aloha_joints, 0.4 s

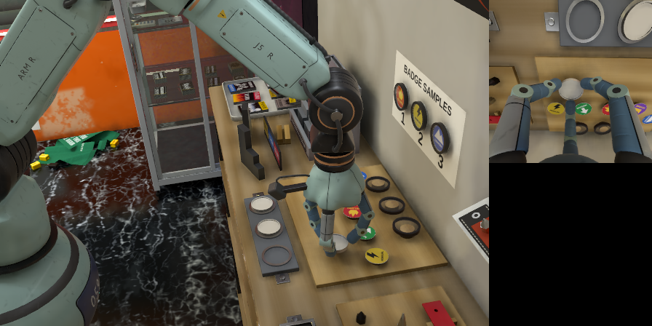R joints 10 29 98 2 45 -73, 492 -89 43, 0 0 -100, 47 88 0, 37, tips 0 -25 147, 23 13 147, -25 14 147. Torso joints 271. Base. Camera 315 -736 629, 6 84 -54, 99 -12 -9
[0.175, 0.503, 1.715, 0.036, 0.780, -1.278, 0.26, 0.000, -0.025, 0.147, 0.023, 0.013, 0.147, -0.025, 0.014, 0.147, 0.271, 0.000, 0.000, 0.000]

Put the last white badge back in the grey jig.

[0.176, 0.335, 2.009, 0.041, 0.660, -1.287, 0.16, 0.000, -0.023, 0.146, 0.020, 0.012, 0.147, -0.024, 0.013, 0.146, 0.271, 0.000, 0.000, 0.000]
